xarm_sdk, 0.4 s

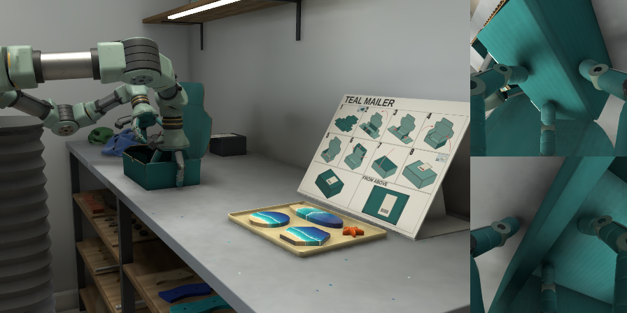R 553 -85 18, 0 -2 -100, 1 100 -2, 70, tips 0 -43 146, 38 21 147, -37 21 147. L 551 112 96, 0 -67 -74, 0 74 -67, 58, tips 0 45 146, 28 -17 144, -28 -17 144. Base. Camera 83 -1383 330, 45 87 -18, 89 -46 0
right.set_servo_cartesian([552.9, -84.9, 18.3, -178.8, 0.1, 179.2])
right.set_gripper_position(420)
right.move_thumb(0.0, -43.3, 146.5)
right.move_index(37.6, 21.2, 146.7)
right.move_middle(-37.4, 21.2, 146.7)
left.set_servo_cartesian([550.7, 112.1, 96.0, -137.9, 0.0, 179.9])
left.set_gripper_position(347)
left.move_thumb(0.0, 45.0, 146.1)
left.move_index(28.3, -17.1, 144.2)
left.move_middle(-28.4, -16.9, 144.1)
base.move(0.0, 0.0, 0.0)

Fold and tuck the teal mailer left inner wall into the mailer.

right.set_servo_cartesian([551.9, -86.5, 8.1, -177.9, 0.3, 179.1])
right.set_gripper_position(440)
right.move_thumb(0.0, -43.5, 146.5)
right.move_index(38.4, 26.1, 147.7)
right.move_middle(-38.2, 21.7, 147.3)
left.set_servo_cartesian([551.5, 102.2, 65.4, -157.2, 0.0, 179.6])
left.set_gripper_position(375)
left.move_thumb(0.0, 42.2, 146.1)
left.move_index(36.0, -20.6, 146.1)
left.move_middle(-36.4, -21.3, 146.1)
